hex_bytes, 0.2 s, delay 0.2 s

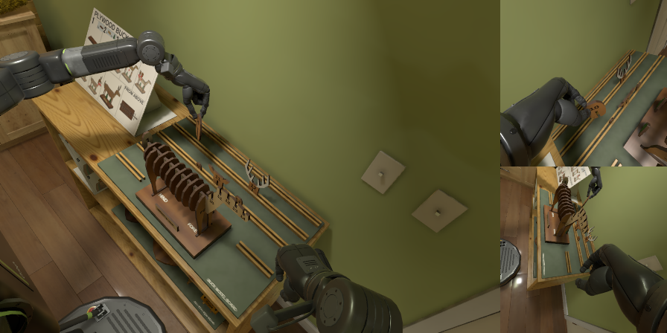R 137 547 187, 0 100 0, -20 0 98, 5, tips 15 32 125, 16 61 125, 6 44 74, -10 41 66, -21 39 60. L -70 620 703, 10 96 -25, -93 0 -36, 0, tips 15 -39 124, 16 -56 126, 7 -45 64, -10 -42 57, -22 -42 52. Base. Camera 1703, 11 76 64, 99 -14 0

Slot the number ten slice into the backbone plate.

800800800800800800F13800800800800800800800800800800800800800800800A1C7E276C7848239BAFFF800800800800800800800800800800800800800800800800800800
